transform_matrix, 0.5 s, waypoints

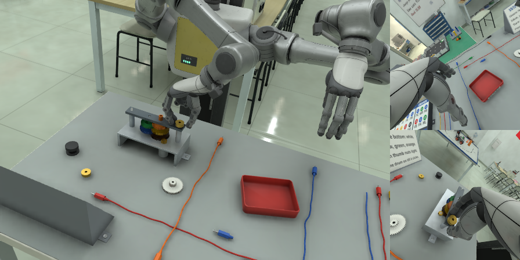R 594 67 123, 0 0 -100, -13 -99 0, 31, tips 15 27 135, 25 74 136, 7 74 135, -11 43 71. L 601 413 246, 0 0 -100, -100 0 0, 104, tips 9 10 133, 25 -112 135, 6 -113 135, -11 -113 131. Camera 1286 244 648, -78 -15 -61, -27 96 11
right matrix: 0.992 -0.128 -0.001 0.594 -0.128 -0.992 0.002 0.067 -0.001 -0.002 -1.000 0.123; gripper: 0.031; thumb: 0.015 0.027 0.135; index: 0.025 0.074 0.136; middle: 0.007 0.074 0.135; ring: -0.011 0.043 0.071
left matrix: 0.000 -1.000 -0.002 0.601 -1.000 0.000 -0.001 0.413 0.001 0.002 -1.000 0.246; gripper: 0.104; thumb: 0.009 0.010 0.133; index: 0.025 -0.112 0.135; middle: 0.006 -0.113 0.135; ring: -0.011 -0.113 0.131

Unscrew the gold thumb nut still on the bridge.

right matrix: 0.992 -0.126 -0.001 0.595 -0.126 -0.992 0.002 0.066 -0.001 -0.002 -1.000 0.123; gripper: 0.004; thumb: 0.016 0.035 0.135; index: 0.025 0.065 0.136; middle: 0.007 0.066 0.135
left matrix: 0.000 -1.000 -0.002 0.601 -1.000 0.000 -0.002 0.413 0.002 0.002 -1.000 0.245
